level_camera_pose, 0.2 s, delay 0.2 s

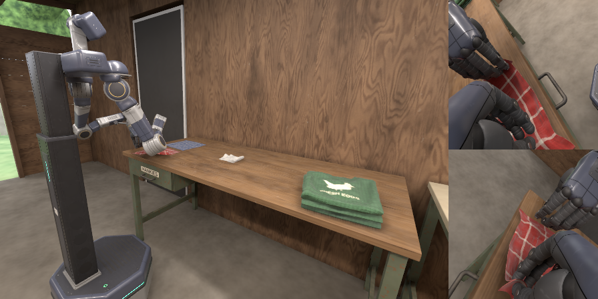R -495 385 1371, 0 100 0, -79 0 62, 0, tips 16 43 122, 21 56 125, 4 55 125, -12 52 122, -27 54 109. L -621 387 1467, 0 100 0, -79 1 61, 1, tips 15 -40 124, 21 -56 125, 4 -56 125, -12 -57 121, -27 -58 109. Base. Camera 1243, 1 26 97, 100 -2 0
R376596593500600500421500562000t500500500i500500500m500500500r500500500l500500500 L345597617500600500421501561001t500500500i500500500m500500500r500500500l500500500 B500500500

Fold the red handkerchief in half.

R376598593500600500421500562000t501505498i499496499m500499500 L345599616500600500421501561023t500512501i500489501m500489501r500490500l500489500
